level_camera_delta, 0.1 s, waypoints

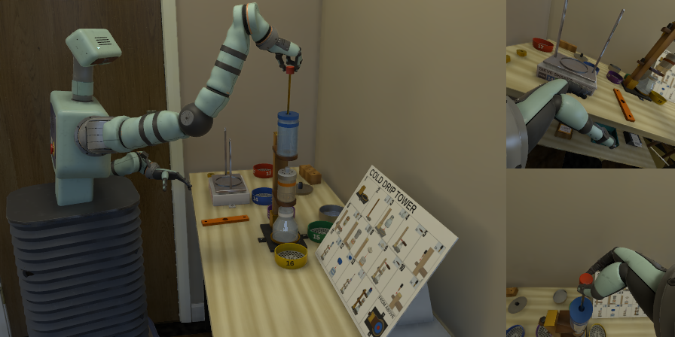R 105 214 1383, 13 79 59, 97 2 -24, 10, tips 12 23 104, 13 53 105, 6 38 53. L -276 694 1669, 45 39 -80, -84 -11 -53, 81, tips 13 10 103, 18 -89 104, 3 -90 105. Base. Camera 1570, 0 35 94, 100 0 0

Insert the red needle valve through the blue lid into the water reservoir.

R500530500500500500490t503514496i502487496m500500500 L500501500 B500500500
